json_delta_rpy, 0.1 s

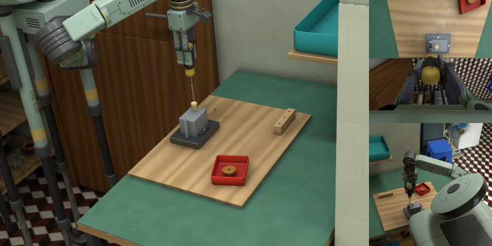R 612 38 259, 0 0 -100, -1 -100 0, 31. Base. Camera 1503 -1283 1008, -49 70 -52, 85 52 -11

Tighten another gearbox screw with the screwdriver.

{"arm": {"position": {"x": -0.5, "y": 0.2, "z": 0.0}, "rotation": {"roll": -0.1, "pitch": -0.1, "yaw": -11.8}, "grip": 0.00}}
